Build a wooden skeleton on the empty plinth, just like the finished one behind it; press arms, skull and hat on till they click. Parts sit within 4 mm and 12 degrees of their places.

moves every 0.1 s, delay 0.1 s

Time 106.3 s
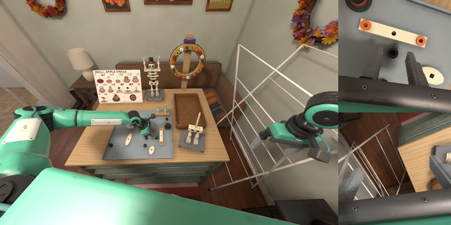C547 R597599295500600499402500518110e652505231 L476667353547588506513500401038e375581312 E511547

hold
hold
hold
hold
hold
hold
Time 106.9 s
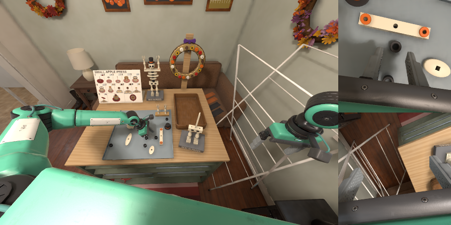C547 R597599295500600499402500518110e652505231 L473668353547588504509500400038e375580312 E511547

L501500499
hold
hold
hold
L506508499
L512515499
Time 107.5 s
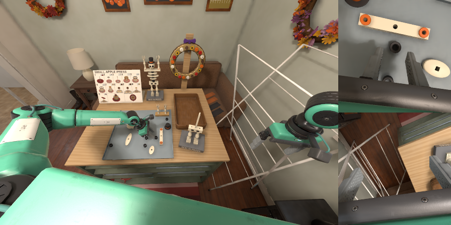C547 R597599295500600499402500518110e652505231 L474668353547588505509500400038e375580312 E511547

L513518499
L510517500
L505515499500501500500
L501512499
L500507499500500500500
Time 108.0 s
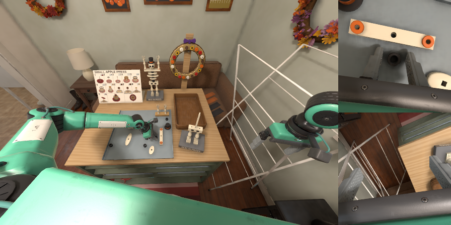C547 R597599295500600499402500518110e651505231 L479677353547588504508500400038e381585315 E511547

hold
hold
L499501499500500500472
hold
hold
L500501499
